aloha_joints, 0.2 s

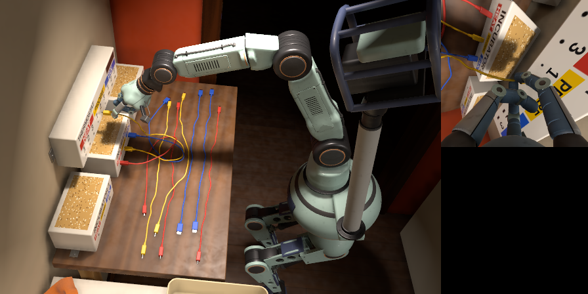R joints 0 13 84 -1 34 2, 645 -4 193, 61 -1 -79, 79 -2 61, 14, tips 0 28 103, 8 3 147, -8 2 146. Torso joints 148. Base. Camera 345 938 1129, -2 -67 -74, -100 -5 7
[0.002, 0.228, 1.472, -0.018, 0.589, 0.031, 0.10, 0.000, 0.028, 0.103, 0.008, 0.003, 0.147, -0.008, 0.002, 0.146, 0.148, 0.000, 0.000, 0.000]

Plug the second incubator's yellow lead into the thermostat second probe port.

[0.003, 0.234, 1.462, -0.017, 0.593, 0.029, 0.12, 0.000, 0.028, 0.102, -0.011, -0.003, 0.135, 0.011, 0.000, 0.136, 0.148, 0.000, 0.000, 0.000]
